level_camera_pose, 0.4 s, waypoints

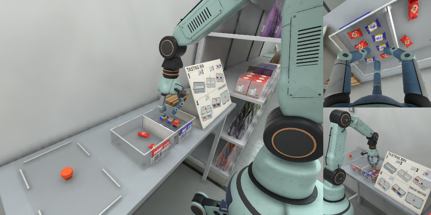R 49 308 555, 2 100 1, -100 2 6, 35, tips 0 -26 146, 23 12 147, -22 13 147. Base. Camera 413, 4 47 88, 100 -8 0
R512577389502600501400502506035t500500500i500500500m500500500 B500500500

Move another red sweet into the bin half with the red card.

R523581396499600499400499500036t500501500m499500501
